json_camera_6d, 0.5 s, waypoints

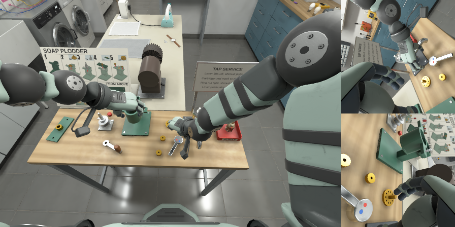R 34 78 628, 17 41 89, -76 -52 38, 55, tips 13 5 104, 20 73 105, 5 73 105, -9 33 55. L -128 1 481, -7 35 94, -97 19 -14, 40, tips 13 -13 105, 20 -65 105, 5 -66 105, -8 -33 55. Base. Head 0 53. Camera 645, 0 -60 -80
{"right": {"position": [0.034, 0.078, 0.628], "rotation": [-0.627, 0.745, -0.227, -0.761, -0.523, 0.385], "gripper": 0.055, "thumb": [0.013, 0.005, 0.104], "index": [0.020, 0.073, 0.105], "middle": [0.005, 0.073, 0.105], "ring": [-0.009, 0.033, 0.055]}, "left": {"position": [-0.128, 0.001, 0.481], "rotation": [0.229, 0.918, -0.324, -0.971, 0.193, -0.142], "gripper": 0.040, "thumb": [0.013, -0.013, 0.105], "index": [0.020, -0.065, 0.105], "middle": [0.005, -0.066, 0.105], "ring": [-0.008, -0.033, 0.055]}, "base": [0.000, 0.000, 0.000], "head": [0.001, 0.927]}

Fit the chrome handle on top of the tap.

{"right": {"position": [0.038, 0.105, 0.664], "rotation": [-0.665, 0.727, -0.170, -0.720, -0.564, 0.404], "gripper": 0.055, "thumb": [0.012, 0.005, 0.104], "index": [0.020, 0.073, 0.105], "middle": [0.005, 0.073, 0.105], "ring": [-0.009, 0.033, 0.055]}, "left": {"position": [-0.128, 0.001, 0.481], "rotation": [0.229, 0.918, -0.324, -0.971, 0.192, -0.143], "gripper": 0.041, "thumb": [0.012, -0.012, 0.105], "index": [0.020, -0.065, 0.105], "middle": [0.005, -0.066, 0.105], "ring": [-0.008, -0.034, 0.055]}, "base": [0.000, 0.000, 0.000], "head": [0.001, 0.927]}
